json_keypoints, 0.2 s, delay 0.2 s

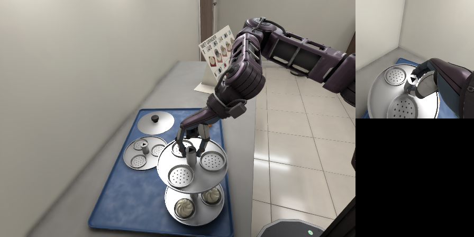R 502 -56 209, 12 35 -93, 97 -23 4, 20, tips 13 23 104, 20 56 105, 5 55 105, -8 35 47, -18 35 43. Base. Camera 486 258 555, 10 -79 -61, -99 -6 -9
{"arm": {"points": [487.7, -98.8, 320.4, 482.7, -51.7, 208.3, 521.1, -60.8, 209.8], "thumb": [12.6, 23.3, 104.2], "index": [20.3, 56.3, 105.4], "middle": [5.2, 54.6, 104.5], "ring": [-8.0, 35.2, 47.4], "little": [-18.2, 34.9, 42.9]}, "base": [0.0, 0.0, 0.000]}

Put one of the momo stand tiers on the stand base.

{"arm": {"points": [484.8, -97.2, 310.0, 489.2, -52.5, 198.0, 513.3, -59.0, 199.1], "thumb": [14.3, 34.1, 101.4], "index": [19.3, 49.7, 103.8], "middle": [5.1, 50.1, 102.9], "ring": [-8.2, 34.4, 48.1], "little": [-18.0, 34.9, 42.8]}, "base": [0.0, -0.2, 0.000]}
